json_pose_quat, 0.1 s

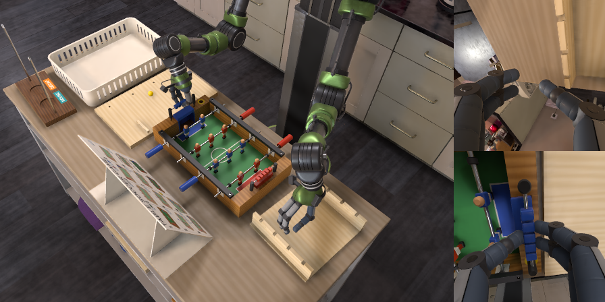R 554 -136 1000, 0 -9 -100, 0 -100 9, 9, tips 0 -14 144, 12 13 146, -12 12 146. L 674 510 1049, 58 9 -81, -76 41 -50, 25, tips 0 21 145, 12 -21 147, -12 -21 146. Base. Camera 1173 755 2056, -43 -45 -78, -73 69 1
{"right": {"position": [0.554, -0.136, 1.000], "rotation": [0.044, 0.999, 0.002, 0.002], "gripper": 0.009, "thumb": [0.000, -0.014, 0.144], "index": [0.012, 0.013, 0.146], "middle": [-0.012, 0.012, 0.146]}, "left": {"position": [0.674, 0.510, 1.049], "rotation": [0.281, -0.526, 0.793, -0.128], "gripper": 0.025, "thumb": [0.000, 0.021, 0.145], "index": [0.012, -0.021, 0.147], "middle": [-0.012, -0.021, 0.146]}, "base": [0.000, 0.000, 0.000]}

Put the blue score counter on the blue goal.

{"right": {"position": [0.553, -0.137, 0.992], "rotation": [0.044, 0.999, 0.002, 0.003], "gripper": 0.000, "thumb": [0.000, 0.000, 0.139], "index": [0.012, 0.001, 0.141], "middle": [-0.012, 0.000, 0.141]}, "left": {"middle": [-0.012, -0.021, 0.147]}}
